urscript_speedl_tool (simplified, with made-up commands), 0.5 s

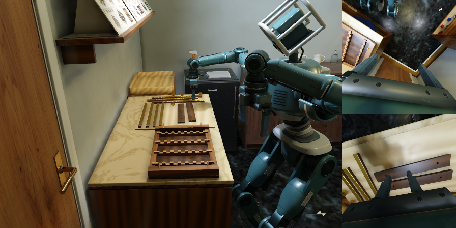R 115 608 1691, -1 100 0, -2 0 -100, 42. L 248 408 836, 1 100 0, 32 0 -95, 110. Base. Camera 708, -2 39 92, 100 4 0

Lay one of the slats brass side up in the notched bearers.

right: speedl(in_tool([0.047, -0.216, 0.006, -0.01, 0.00, 0.02]), a=5)
right: rq_move(157)
left: speedl(in_tool([0.000, 0.000, 0.000, 0.00, 0.00, 0.00]), a=5)
left: rq_move(0)
set_base([0.000, 0.000, 0.000])
